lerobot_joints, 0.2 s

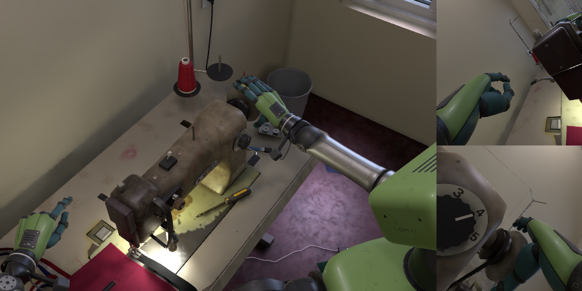R joints 49 2 -50 46 23 13 8, 779 78 954, 73 44 -52, 38 37 85, 96, tips 15 -26 115, 21 119 116, 4 119 117, -13 120 114, -28 115 94. L joints -11 40 45 85 101 -62 -64, 450 593 961, 59 -19 -79, -75 23 -62, 0, tips 33 -78 95, 29 -110 121, 6 -40 64, -10 -37 59, -22 -37 54. Camera -173 336 1908, 64 -12 -76, -18 -98 1
{"right_j1.pos": 49.2, "right_j2.pos": 2.2, "right_j3.pos": -50.4, "right_j4.pos": 46.4, "right_j5.pos": 23.3, "right_j6.pos": 12.6, "right_j7.pos": 7.7, "right_grip.pos": 100, "right_thumb_x.pos": 15.2, "right_thumb_y.pos": -25.6, "right_thumb_z.pos": 115.3, "right_index_x.pos": 20.8, "right_index_y.pos": 118.7, "right_index_z.pos": 115.8, "right_middle_x.pos": 4.0, "right_middle_y.pos": 119.4, "right_middle_z.pos": 117.4, "right_ring_x.pos": -12.6, "right_ring_y.pos": 120.4, "right_ring_z.pos": 113.6, "right_little_x.pos": -28.0, "right_little_y.pos": 115.3, "right_little_z.pos": 94.0, "left_j1.pos": -11.4, "left_j2.pos": 40.1, "left_j3.pos": 45.1, "left_j4.pos": 85.3, "left_j5.pos": 101.4, "left_j6.pos": -62.1, "left_j7.pos": -64.2, "left_grip.pos": 0, "left_thumb_x.pos": 32.7, "left_thumb_y.pos": -77.7, "left_thumb_z.pos": 94.8, "left_index_x.pos": 28.9, "left_index_y.pos": -109.9, "left_index_z.pos": 121.2, "left_middle_x.pos": 5.5, "left_middle_y.pos": -40.0, "left_middle_z.pos": 64.1, "left_ring_x.pos": -9.6, "left_ring_y.pos": -37.5, "left_ring_z.pos": 58.8, "left_little_x.pos": -21.8, "left_little_y.pos": -37.2, "left_little_z.pos": 54.4}

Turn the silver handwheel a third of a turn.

{"right_j1.pos": 52.5, "right_j2.pos": 4.4, "right_j3.pos": -54.2, "right_j4.pos": 51.2, "right_j5.pos": 24.6, "right_j6.pos": -1.0, "right_j7.pos": 10.1, "right_grip.pos": 100, "right_thumb_x.pos": 15.1, "right_thumb_y.pos": -26.2, "right_thumb_z.pos": 115.3, "right_index_x.pos": 20.8, "right_index_y.pos": 118.8, "right_index_z.pos": 115.7, "right_middle_x.pos": 4.0, "right_middle_y.pos": 119.4, "right_middle_z.pos": 117.4, "right_ring_x.pos": -12.5, "right_ring_y.pos": 120.5, "right_ring_z.pos": 113.5, "right_little_x.pos": -28.2, "right_little_y.pos": 116.2, "right_little_z.pos": 93.1, "left_j1.pos": -11.4, "left_j2.pos": 40.1, "left_j3.pos": 45.1, "left_j4.pos": 85.3, "left_j5.pos": 101.4, "left_j6.pos": -62.1, "left_j7.pos": -64.2, "left_grip.pos": 0, "left_thumb_x.pos": 33.1, "left_thumb_y.pos": -78.2, "left_thumb_z.pos": 94.5, "left_index_x.pos": 28.9, "left_index_y.pos": -110.0, "left_index_z.pos": 121.2, "left_middle_x.pos": 5.5, "left_middle_y.pos": -40.0, "left_middle_z.pos": 64.2, "left_ring_x.pos": -9.4, "left_ring_y.pos": -36.8, "left_ring_z.pos": 59.3, "left_little_x.pos": -21.7, "left_little_y.pos": -37.2, "left_little_z.pos": 55.0}
